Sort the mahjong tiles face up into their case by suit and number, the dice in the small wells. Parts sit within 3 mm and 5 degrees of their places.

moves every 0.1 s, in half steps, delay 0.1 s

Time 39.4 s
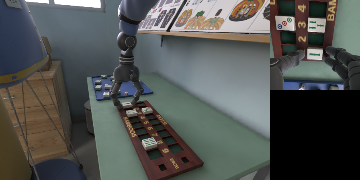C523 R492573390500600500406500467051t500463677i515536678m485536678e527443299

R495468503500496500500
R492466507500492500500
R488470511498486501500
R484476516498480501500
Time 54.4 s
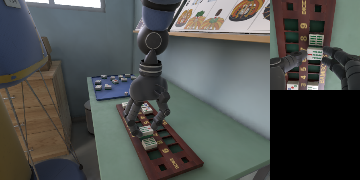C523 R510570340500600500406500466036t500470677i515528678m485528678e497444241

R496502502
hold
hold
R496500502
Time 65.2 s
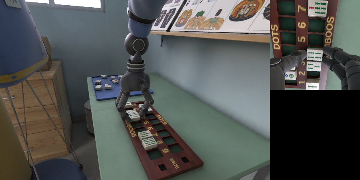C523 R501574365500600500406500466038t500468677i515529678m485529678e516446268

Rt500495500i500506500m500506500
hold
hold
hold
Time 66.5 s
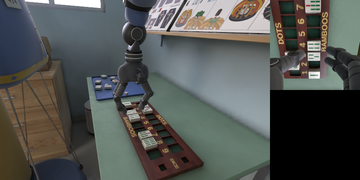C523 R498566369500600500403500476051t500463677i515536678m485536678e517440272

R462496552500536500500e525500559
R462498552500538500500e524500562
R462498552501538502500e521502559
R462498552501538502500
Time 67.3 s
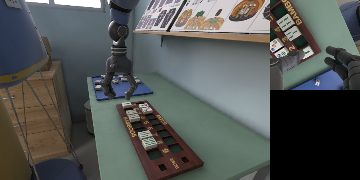C523 R483565391500600500406500533051t500463677i515536678m485536678e528440305

R461498553501538502500e510500565
R462498552503538501500e503474573
R462498552502538499500e503462580
R461496553500536500500e502480579
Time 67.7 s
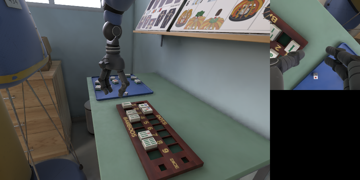C523 R475565402500600500419500558051t500463677i515536678m485536678e529436324

R462498552500536500500e502502570
R463498550501538502500e500510559
R463498550501538502500e498508560
R462498552500538500500
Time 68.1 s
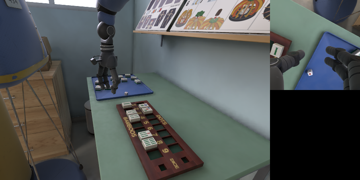C523 R468565412500600500435500576051t500463677i515536678m485536678e529436336

R461498553500536500500
R461498553500536500500
R461498551502538499500
R461498551502538499500
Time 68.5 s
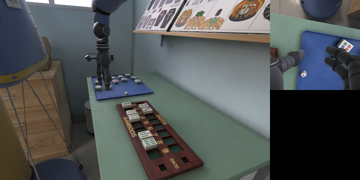C523 R460565424500600499462501592051t500463677i515536678m485536678e528438356

R461498551501536502500
R461498553501538502500e487508560
R466506550500536500500
R468520542500530500500
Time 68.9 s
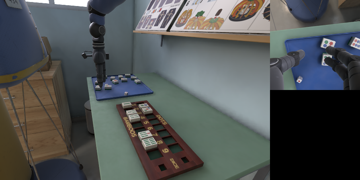C523 R452565435500600500489500599051t500463677i515536678m485536678e525440370

R474528532502522499500
R484524520502514499500
R491514512500508500500
R494504506500504500500
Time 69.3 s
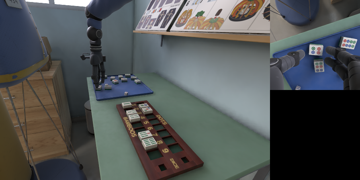C523 R448570441500600500503500600051t500463677i515536678m485536678e523444376

hold
R498498501
hold
hold
R496512500t500504500i500496500m500495500
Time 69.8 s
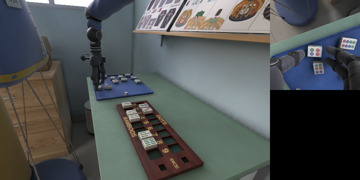C523 R448571441500600500505500600051t500463677i515536678m485536678e523445377

R495526498t500505500i500495500
R496522500t500505500i500495500m500494500
R498508501t500505500i500495500m500494500
Rt500505500i500495500m500494500
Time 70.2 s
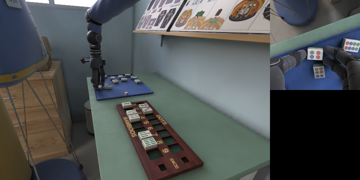C523 R447575441500600500505500600042t500467677i515532678m485531678e523449378

R497500499t500505500i500495500m500494500
Rt500501500i500499500m500498500
R498498501t500504499i500497499m500496499
R498490501t500506498i500496499m500495498
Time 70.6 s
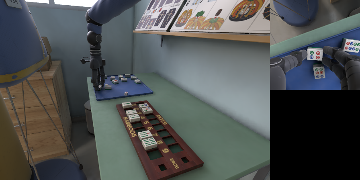C523 R447575441500600500505500600037t500469677i515529679m485529679e523449378

R498478501t500507498
R499464498500498500500t500508498i500495499m500494498
R504458495500494500500e503462480
R514460488500488500500
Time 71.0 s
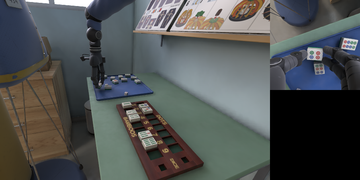C523 R448570440500600500504500600036t500470677i515529678m485528678e524446377

R520468478500482500500
R530478468500474500500
R537486464500468500500
R542492459500466500500
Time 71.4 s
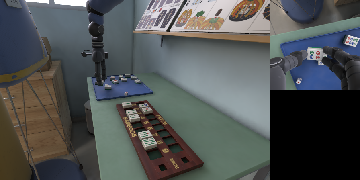C523 R454564434500600501485499599036t500470677i515529678m485528678e526438365

R544494456497464499500
R544496456497464499500e511488428
R545498457499464498500e508488427
R544498456500464500500e507490421
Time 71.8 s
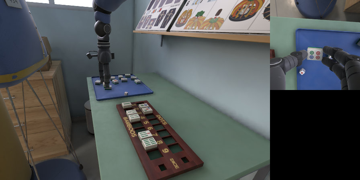C523 R463564425500600500462500593036t500470677i515529678m485528678e528436353

R544498456500462500500
R544498456499464498500
R544498456499464498500
R546498455497464499500
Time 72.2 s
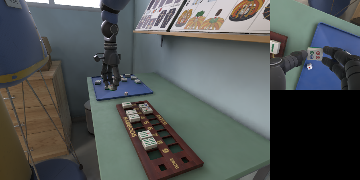C523 R474564414500600500436500577036t500470677i515529678m485528678e529434333

R544498456497464499500
R544496456500462500500e494492421
R544496456500462500500e493492420
R544498456499464498500e493494424
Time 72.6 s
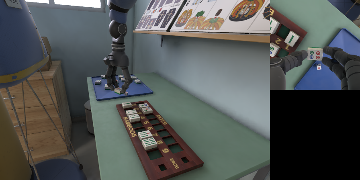C523 R483564406500600500419500559036t500470677i515529678m485528678e529433322

R544498456499464498500e490496428
R545498457499464498500e489498429
R544498456499464498500e487498425
R544498456499464498500e485498431
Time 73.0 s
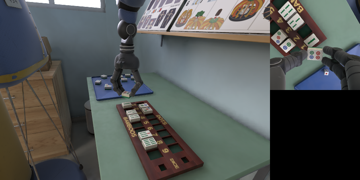C523 R493564396500600500406500535036t500470677i515529678m485528678e527432307

R544496456499462498500e483496432
R544496456497462499500e483496436
R544496456497464499500e483498439
R544498456500464500500e480500438
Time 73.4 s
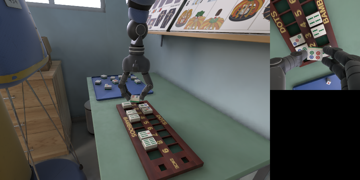C523 R503564386500600500400500508036t500470677i515529678m485528678e523431293

R544498456500464500500e479498441
R543498458499464498500e480498447
R538496461499466498500e481500453
R532498467499472498500e484502463
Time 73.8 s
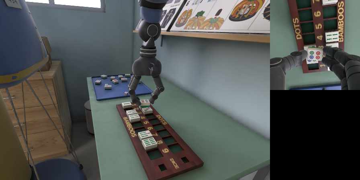C523 R514564375500600500402500478036t500470677i515529678m485528678e518430279

R527502474499480498500e488504470
R516514484499486498500e496516484
R507524492500492500500e501522493
R501530497e504522498
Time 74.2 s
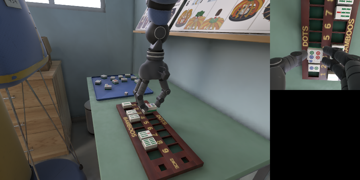C523 R518567371500600500406500467036t500470677i515529678m485528678e517432275

R500526500
R496514502499500498500
hold
hold
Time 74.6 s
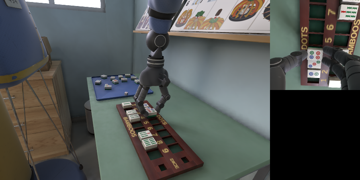C523 R518571371500600500406500467036t500470677i515529678m485528678e518434276

R498496501
hold
R498502501500498500500
R498504501
R498506501500498500500
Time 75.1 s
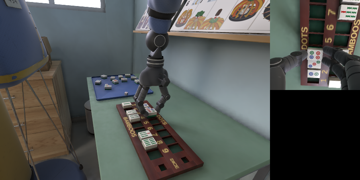C523 R518571371500600500406500466036t500470677i515529678m485528678e518434276

R498506501
R498506501
R498506501
hold
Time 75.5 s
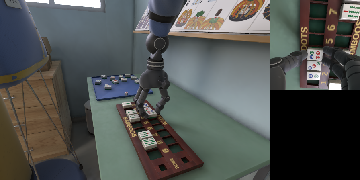C523 R518573371500600500406500465036t500470677i515529678m485528678e518436276

R496500502
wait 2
Rt500505499i500496499m500496499
Rt500502500i500499500m500499500
R498496501t500499500i500501500m500501500
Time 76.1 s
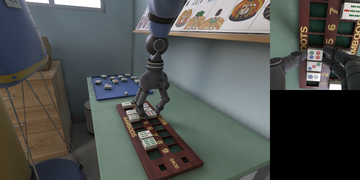C523 R518574371500600500406500465036t500470677i515529678m485528678e518436277

Rt500498500i500502500m500502500
Rt500497500i500504500m500503500
Rt500496500i500505500m500504500
Rt500494500i500506500m500506500
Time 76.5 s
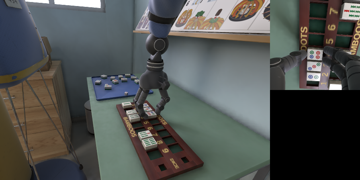C523 R518574371500600500406500465040t500468677i515531678m485530678e518436277

hold
Rt500498499
hold
R498494501
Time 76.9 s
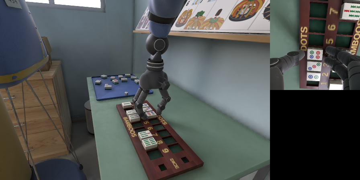C523 R518574371500600500406500465051t500462677i515536679m485536679e518436277

R498484501
R496472505
R489466513
R479466525500502500500
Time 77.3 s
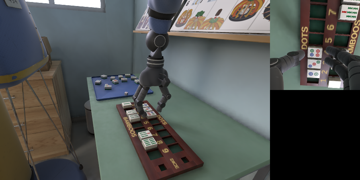C523 R518570371500600500406500465051t500463676i515537679m485536679e518435276

R466474541500504500500e511486533
R453482560500504500500e520490557
R441490575500506500500e527494574
R434494584500506500500e528500594
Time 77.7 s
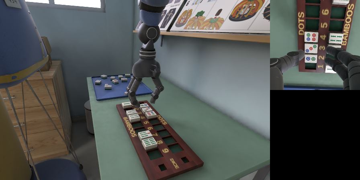C523 R509565384501600500405501469051t500463676i515537678m485536679e522431289

R430498586498506501500e529502596
R430498586501508502500e523508601
R430498586501508502500
R430498586500506500500
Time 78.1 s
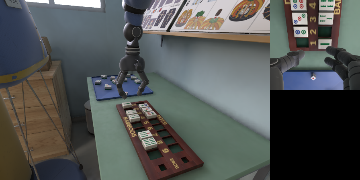C523 R494565402500600500403500474051t500463676i515537678m485536679e527431312

R430498586500506500500
R431498587503508501500e504506607
R431498587503508501500e499506607
R430496588501506502500e498510606
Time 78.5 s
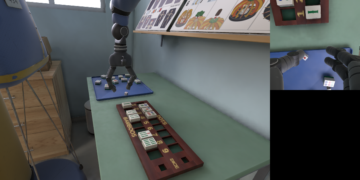C523 R482566417500600500402500479051t500463676i515537678m485536679e529432331

R430496588500506500500e494514610
R432502585500506500500e489514606
R438512575500506500500
R449520562500506500500
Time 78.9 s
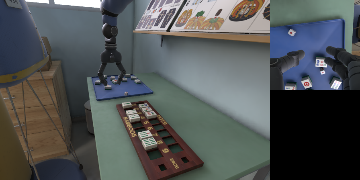C523 R468566436500600499401500483051t500463676i515537678m485536679e527434357

R462522543
R477518529503502501500
R489508513
hold
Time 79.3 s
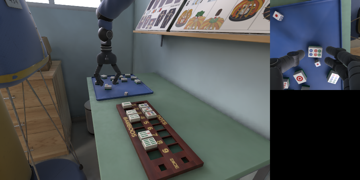C523 R461570444500600500401500486051t500463676i515537678m485536679e525439370

hold
R496498502
hold
R496500502
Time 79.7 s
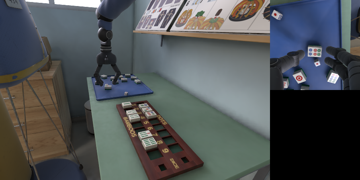C523 R461570444500600500401500486051t500463676i515537678m485536679e525439371

hold
hold
hold
R498514501t500504500i500494499m500494499
R501528502
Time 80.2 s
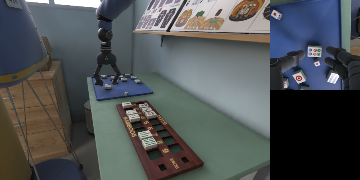C523 R461571444500600500401500486051t500463676i515536678m485536679e525440371

R501524502t500504501m500494500
R500510500t500504500i500495500m500495500
Rt500505500m500496500
Rt500505500i500496501m500495500
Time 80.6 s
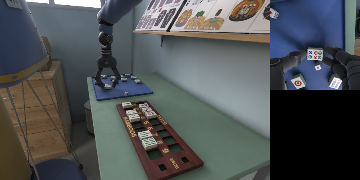C523 R461575444500600500401500486039t500468677i515530678m485529678e525443371

Rt500501500i500501500m500499500
Rt500503499i500498499m500498499
R499488503t500506498i500496499m500496499
R498476501i500495499
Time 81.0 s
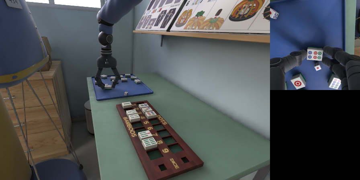C523 R461575444500600500401500486037t500469677i515529678m485528678e525443371

R502464495t500506498m500495499e500468484
R507460487i500495499
R517460473500498500500
R529468457500496500500m500495499
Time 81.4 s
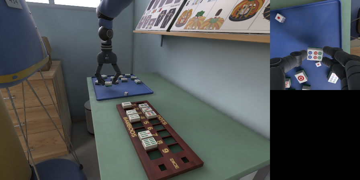C523 R463568442500600500401500486036t500470676i515529678m485528678e525437368

R542478439498496501500
R552486424498494501500e514482397
R559492416500494500500e510484385
R561494412499494498500
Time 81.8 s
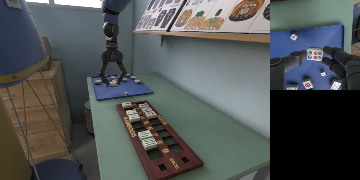C523 R473564428500600500402500482036t500470676i515529678m485528678e528433351

R561496412497496499500
R561496412497494499500
R560498410500494500500e492498372
R560498410500494500500e486496373
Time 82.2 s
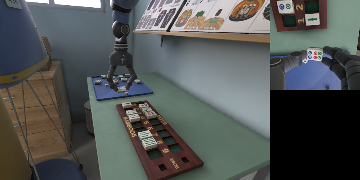C523 R486564408500600500403500478036t500470676i515529678m485528678e528431325

R560498410499494498500e481498376
R562498409499494498500e474502377
R562498409e470502382
R561496412497496499500e468500390
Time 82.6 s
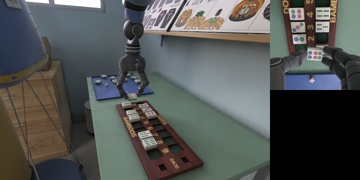C523 R500564389500600501404500473036t500470676i515529678m485528678e524430298

R561498412497494499500e464506392
R561498412499494498500e459506395
R558496414499494498500e457504405
R556496419e460506417
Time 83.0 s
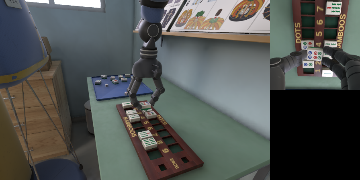C523 R513564369500600500405500470036t500470676i515529678m485528678e516431275

R545500432497496499500e467508431
R536504449499496498500e474508453
R523514467
R513524482
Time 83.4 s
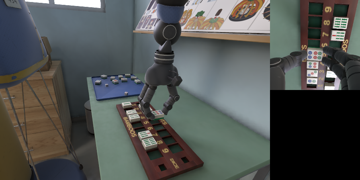C523 R523565356500600501406500467036t500470676i515529678m485528678e509432261

R503528494
R500526500
R496516502
hold
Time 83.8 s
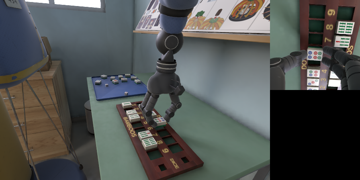C523 R524571354500600500406500467036t500470676i515529678m485528678e509436260

hold
hold
hold
R501496502
hold
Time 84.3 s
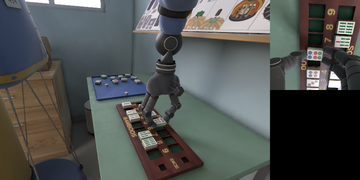C523 R524571354500600500406500467036t500470676i515529678m485528678e509436260

hold
hold
R496500502500496500500
R496504500500494500500
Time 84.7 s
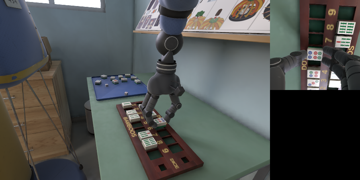C523 R524571354500600500406500466036t500470676i515529678m485528678e509436260

R497506499
R498506501
R496506502
R496506502
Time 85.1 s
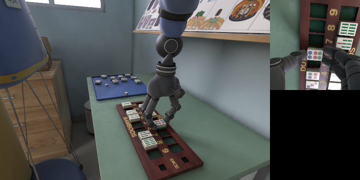C523 R524573354500600500407500464036t500470676i515529678m485528678e510437260

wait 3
Rt500503499i500497499m500497499
Rt500499500i500499500m500499500
Rt500499500i500502500m500502500
Rt500498500i500503500m500503500
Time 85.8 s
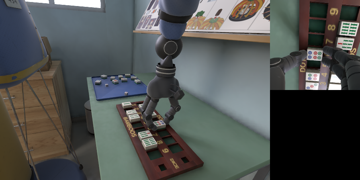C523 R524574354500600500407500464037t500469676i515529678m485528678e510437260

Rt500497500i500505500m500505500
Rt500494500i500506500m500507500
Rt500496500
hold
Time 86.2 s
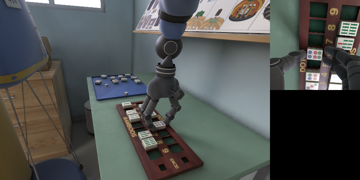C523 R524574354500600500407500464048t500464677i515534678m485534678e510437260

hold
hold
R498490501
R498476501
R493466508500498500500
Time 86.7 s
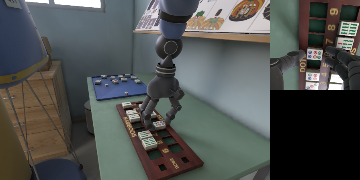C523 R524573354500600500407500464051t500463677i515536678m485536678e509436259

R484464518500494500500e500478509
R474470532498490501500
R460478552498486501500
R449486569500482500500
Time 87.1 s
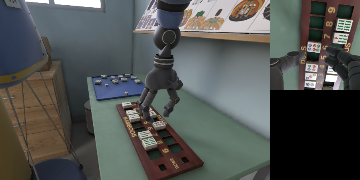C523 R521567358500600500408500461051t500463677i515536678m485536678e510433262

R438492579500478500500e535492572
R434496584500476500500e538492586
R433498586500476500500e537496594
R433498586500476500500e535502597
